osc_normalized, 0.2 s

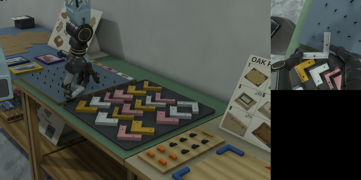R 451 234 64, -4 22 -97, 80 59 10, 82, tips 0 -53 176, 30 50 178, 0 51 178, -30 108 169. Base. Camera 117 -1204 693, 36 85 -40, 92 -39 1

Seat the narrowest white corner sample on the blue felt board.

[-0.057, 0.091, 0.013, -0.070, -0.046, 0.147, 0.13, 0.000, 0.000, 0.000, 0.000, 0.000, 0.000, 0.000, 0.000, 0.000, 0.000, 0.000, 0.000, 0.000, 0.000, 0.000]
